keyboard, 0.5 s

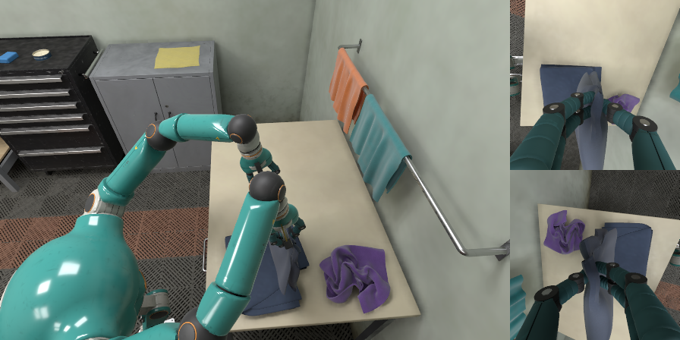R 84 678 378, 26 96 7, -93 27 -26, 3, tips 0 -13 146, 12 6 147, -12 8 147. L 30 676 563, 27 96 7, 93 -28 26, 3, tips 0 14 146, 12 -6 147, -12 -6 147. Base. Camera 1802, 0 74 67, 100 0 0

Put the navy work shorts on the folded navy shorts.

R> d46 f15 w12 i2 l5 x3 L> d47 f15 w13 i1 l5 x3
